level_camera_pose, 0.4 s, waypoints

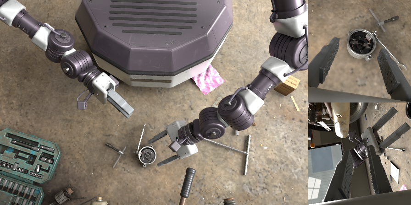R -66 753 201, 74 13 -66, -18 98 -1, 26. L 7 886 106, -71 64 -30, -39 0 92, 70. Camera 943, 0 95 30, 100 0 0
R483688300574513434482598499026 L502722276429564470461500592070

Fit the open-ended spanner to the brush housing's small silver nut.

L496732275430564469460500592070
